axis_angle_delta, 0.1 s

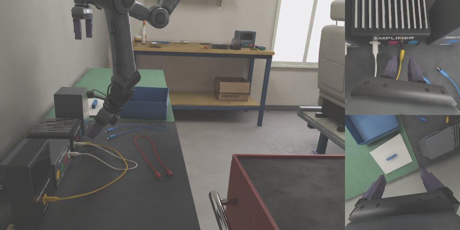R 515 3 375, 0 0 -100, 0 100 0, 94. L 330 326 54, 54 3 -84, 6 -100 0, 32. Base. Camera -149 1301 511, 17 -93 -33, -98 -20 4

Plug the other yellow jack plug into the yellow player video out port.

right position: 0.0 0.0 0.0
left position: 1.4 0.1 -1.8; rotation: 0.18 0.11 -0.98 0.4; gripper: 2.4
base: 0.0 0.0 0.0
